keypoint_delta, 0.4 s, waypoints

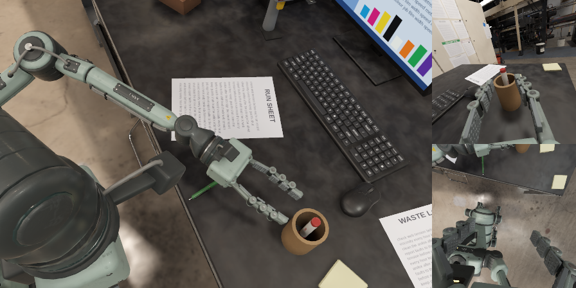R -94 384 62, 0 100 0, 43 0 -90, 116. L 161 606 214, 81 17 -56, -57 1 -82, 49. Camera 736, 4 87 49, 100 -4 0

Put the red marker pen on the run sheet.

R500500500 L544509471510499514489499485
